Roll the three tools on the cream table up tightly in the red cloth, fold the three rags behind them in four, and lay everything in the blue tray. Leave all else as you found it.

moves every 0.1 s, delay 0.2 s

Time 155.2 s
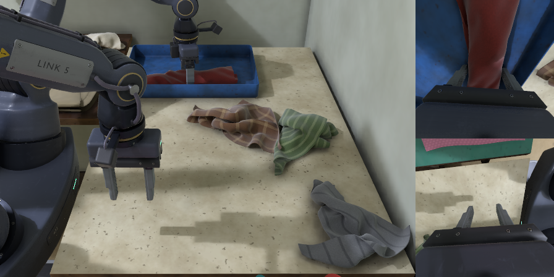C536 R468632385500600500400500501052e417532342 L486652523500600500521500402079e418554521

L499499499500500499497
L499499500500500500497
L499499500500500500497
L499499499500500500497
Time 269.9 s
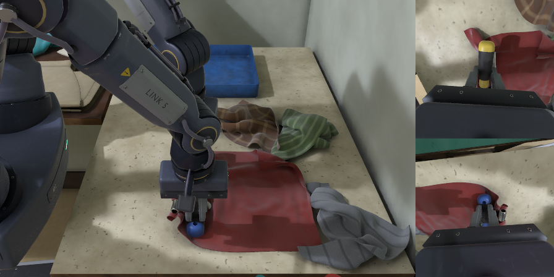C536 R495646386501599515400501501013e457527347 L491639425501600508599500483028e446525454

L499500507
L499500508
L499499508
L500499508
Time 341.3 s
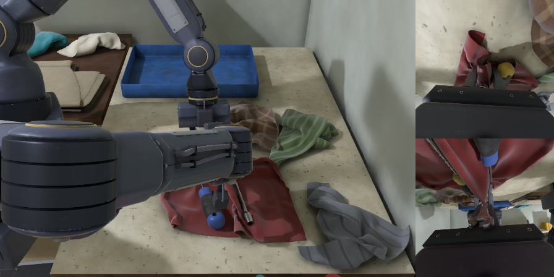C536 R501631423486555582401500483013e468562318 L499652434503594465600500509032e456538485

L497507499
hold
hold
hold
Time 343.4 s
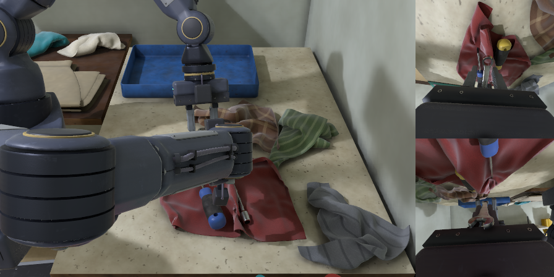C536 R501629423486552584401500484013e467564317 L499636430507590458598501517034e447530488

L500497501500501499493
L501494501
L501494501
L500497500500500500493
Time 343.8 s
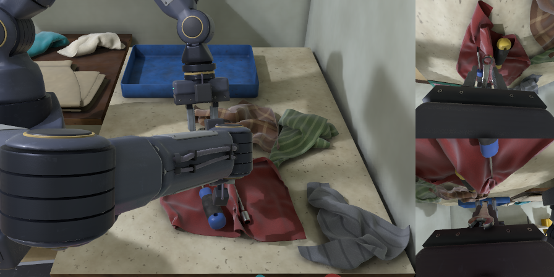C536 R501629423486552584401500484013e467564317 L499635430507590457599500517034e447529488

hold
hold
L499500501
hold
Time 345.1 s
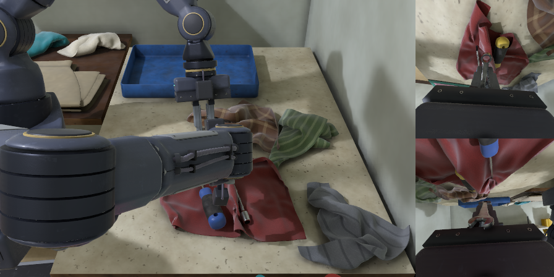C536 R501629423486552584401500484013e467564317 L500634430507590457599500517012e446529488

hold
hold
hold
R499500501500500500532
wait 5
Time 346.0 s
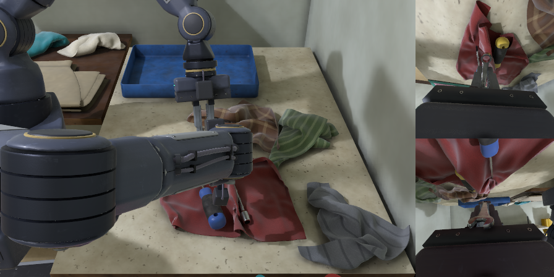C536 R501629424486552584401500484034e468564317 L500634430507590458599500517012e447529488

hold
hold
R499497499
R499494497
R499489494499500500500
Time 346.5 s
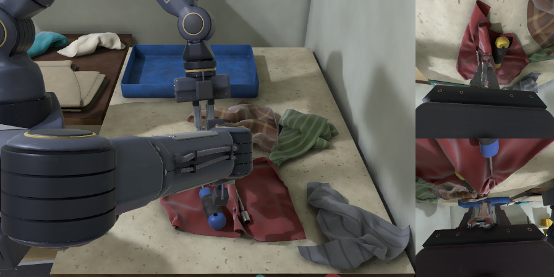C536 R501629424486552584401500484045e467564317 L500634430507590458599500517012e447529488

R499484489498501500500 L498499502
R499480482496501499500 L497498504
R499478476493502499500 L497497506501501500500
R499479472490502499500 L496496507502501500500
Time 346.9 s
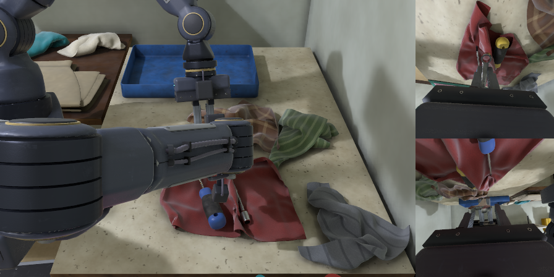C536 R501624419487555583401500485045e463557316 L499634431507590458599500517012e446529489

R499481469488503498500 L496495509502501500500
R499483468488503498500 L494495511502501500500
R499484469488503499500 L493496514503501500500
R497485469487503499500 L491497518504502500500
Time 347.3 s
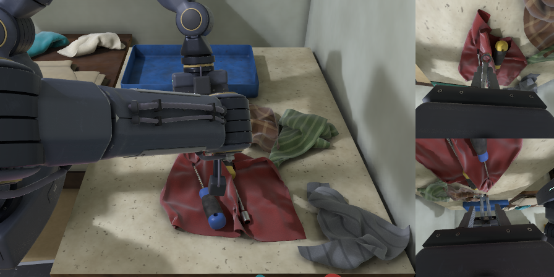C536 R500616407492567574401500489045e453543315 L498632434506591460599500515012e444527489

R496486471487502499500 L488499522505502501500
R494488473487502499500 L486500527507502501500
R494489475487502499500 L484502530508503501500
R493489475487502499500 L483502532508503501500
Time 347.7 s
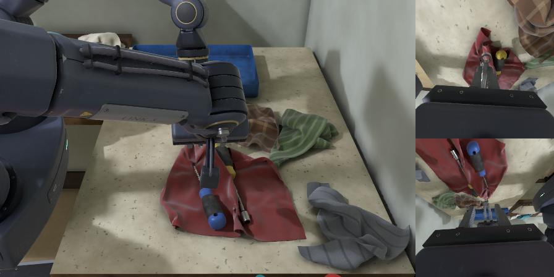C536 R499610394495579561400499493045e443531319 L494632443505594467599500513012e440525491

R493490475487502500500 L483502532508503501500
R493490474487502500500 L483502533508503501500
R493489474487502499500 L483502532508503501500
R493489473487502499500 L483502533508502500500
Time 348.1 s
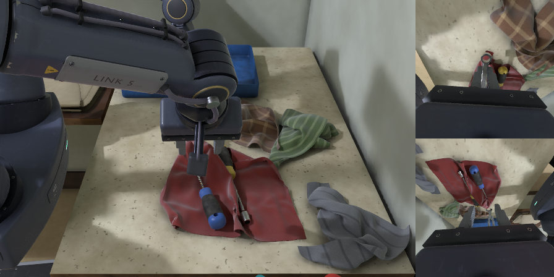C536 R497606384497589546400499496045e435523323 L487633456502597477600499508012e434521492

R493489473487502499500 L483502533508502500500
R493490475488502500500 L483502531508503501500
R494490479489502500500 L486501527507503501500
R495492483491502500500 L488501521506502501500
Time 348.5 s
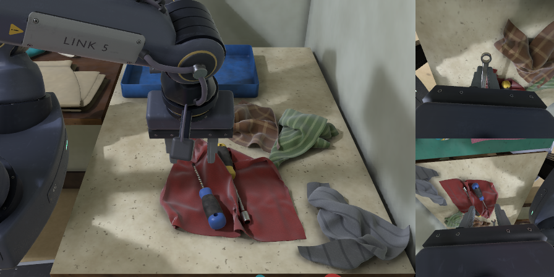C536 R494602373499596529400500499045e427518326 L481634469501599488600499504012e429519494

R496495488494501499500 L492500515504501500500
R498497493496500499500 L495500508
R499499497498500500500 L498499503501500500500
R499499500
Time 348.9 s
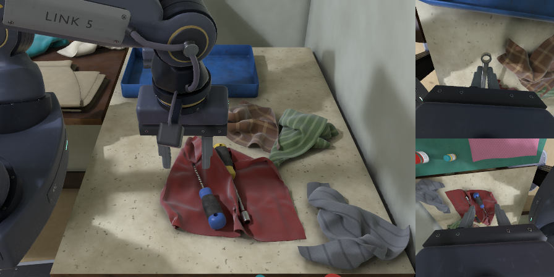C536 R493600367500598520400500501045e424516328 L477635476500600494600500502012e427518494

hold
hold
L498501502
L498503504
L496507508501501500500
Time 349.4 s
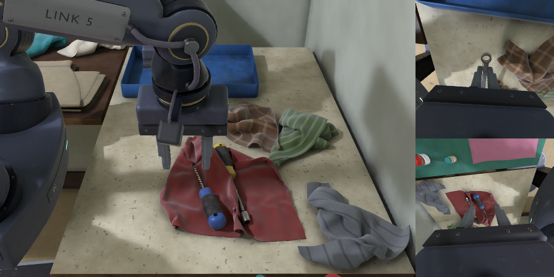C536 R493600367500598519400500501045e424516328 L477635476500600495600500502012e427518494

L495510512
L494513515502501500500
L494514517502501500500
L494515517502502500500
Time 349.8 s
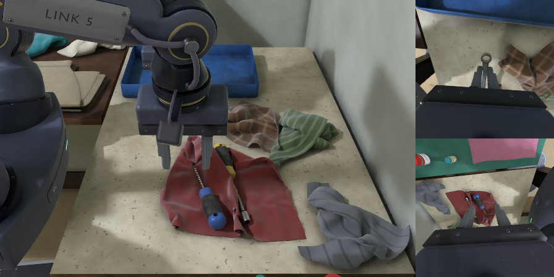C536 R493600367500598519400500501045e424516328 L476638480500600496600500501012e429519495

L494515515
L495516512501501500500
L496515509
L497514507
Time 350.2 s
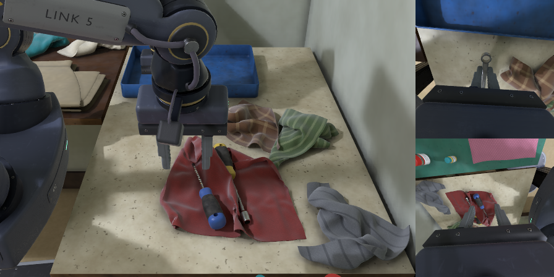C536 R493600367500598519400500501045e424516328 L474645486500600498600500499012e432522497

L498511505
L499508503
L499505502501500500500
hold
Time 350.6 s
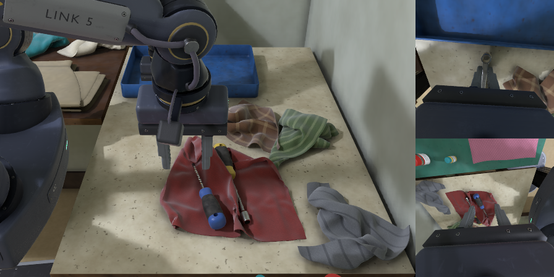C536 R493600367500598519400500501045e424516328 L473650489500600498600500499012e435524498

hold
hold
L499500500
L499501500
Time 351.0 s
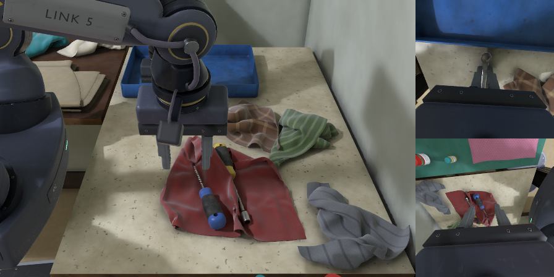C536 R493600367500598519400500501045e424516328 L473651489500600499600500499012e435525498

L499502500
L499503500
L499503500502499499500
L499503500
hold
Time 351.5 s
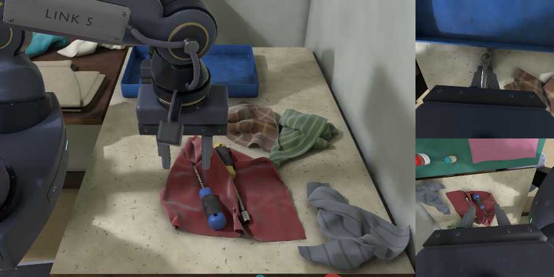C536 R493600368500598519400500501045e424516328 L473653489500600499600500499012e436525498

hold
hold
L500500501501500500528
hold
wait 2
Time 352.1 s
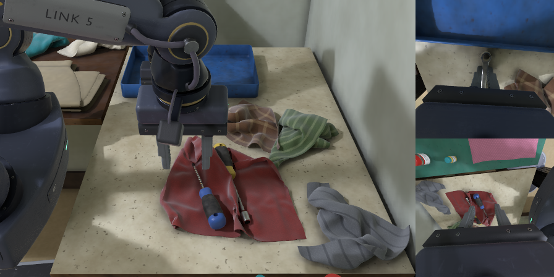C536 R493600367500598519400500501045e424516328 L473653489500600500600500500012e437525497

hold
hold
hold
hold
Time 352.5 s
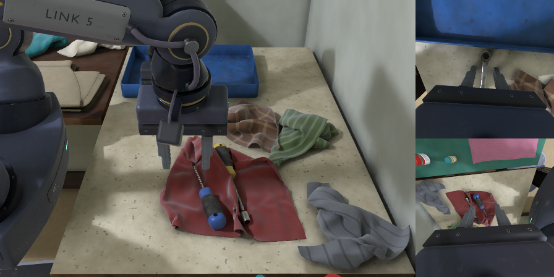C536 R493600367500598519400500501045e424516328 L473653489500600501600500500040e437525497

L499497500
L499493500
L499486498
L500479495499500500500
L501475489e485488495
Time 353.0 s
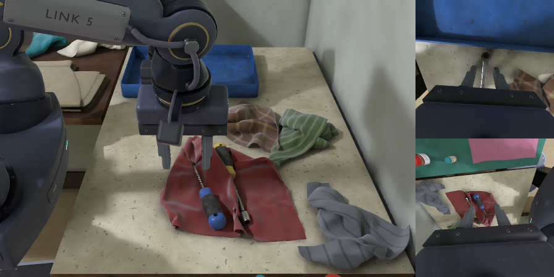C536 R493600368500598519400500501045e424516328 L473651489500600501600500500040e435524496

L503474482498500500500e486488492
L504475475497501501500
L506476470496500501500
L506478467496500500500
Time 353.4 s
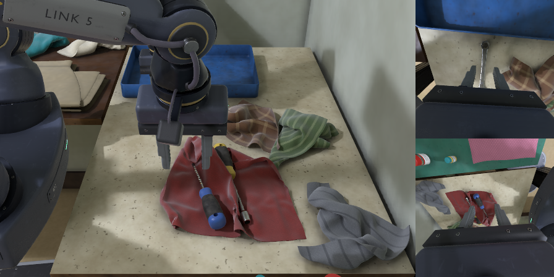C536 R493600367500598519400500501045e424516328 L475640482500600498600500499040e429519494

L506480467497500500500
L506480466497501500500
L507481466496500500500
L508483465496500500500
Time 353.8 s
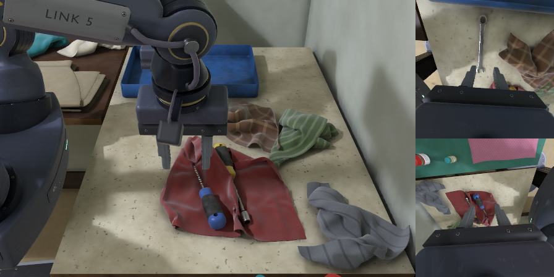C536 R493600367500598519400500501045e424516328 L477632469500600494600500499040e427516491

L508486464497500500500
L510489462497500500500
L511491460
L511492462498500500500
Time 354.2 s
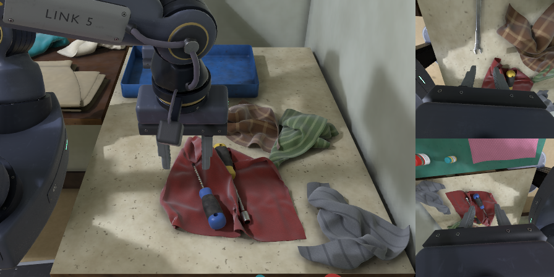C536 R493600367500598519400500501045e424516328 L481626454500599489600500499040e428516487

L509493465498500500500
L507495474498500500500
L504496482498500500500
L502497490
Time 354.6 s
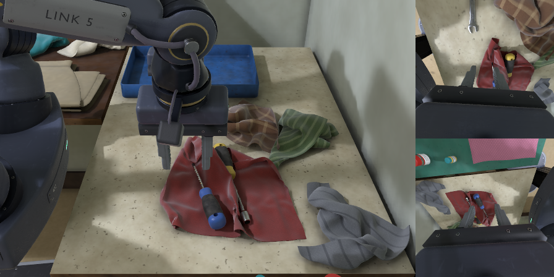C536 R493600367500598519400500501045e424516328 L485623440499599487600501499040e433517481

hold
hold
hold
R500502502500499500500 L502501500500500500505
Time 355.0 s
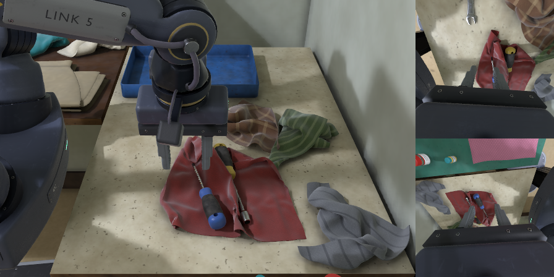C536 R493600367500598519400500501045e424516328 L486623437499599486600501499040e434517480

R501506505 L505502499500499500500
R503513509500497500500 L511505498500497500500
R504519513500496500500 L515507497500495499497
R505524517500494500500 L519509496500494499500
R506527519500494499500 L522510495499493499500
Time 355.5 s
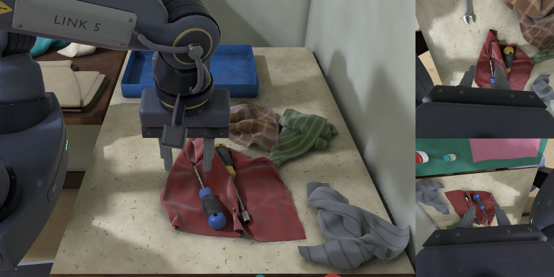C536 R494603370499598519400500498045e429518327 L489624436499599486600501502045e438519479

R506527519500494499500 L523511495499493500507
R506527520501494500500 L523511496500493500500
R506527520501494500500 L522511496500493499500
R506527520500494499500 L521511495500494499500
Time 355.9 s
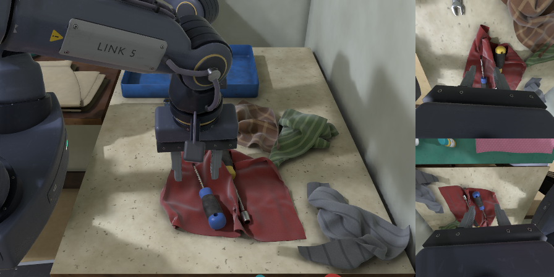C536 R497615377498598519401500490045e441523327 L498629434501599485599501511042e445524475

R505526520500494499500 L517511495500495499500
R505524520500495500500 L515512496500496500500
R504522519500495500500 L512512497500496500500
R503522519500495499500 L511512497500496499500
